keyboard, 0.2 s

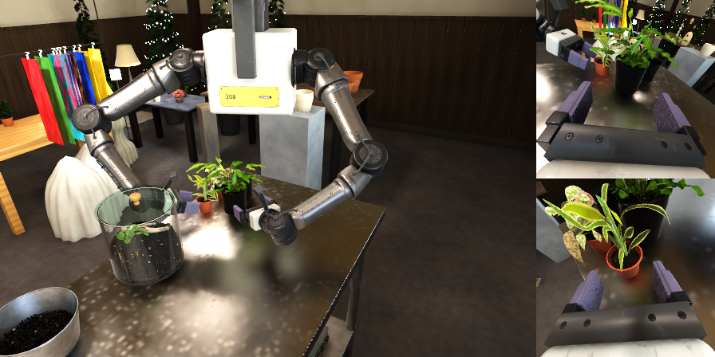R -289 662 1087, 82 37 43, 46 0 -89, 76. L -69 611 967, -54 9 84, 84 0 54, 94. Base. Camera 711, -1 47 88, 100 2 0

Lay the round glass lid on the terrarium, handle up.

R> a25 r15 s6 e7
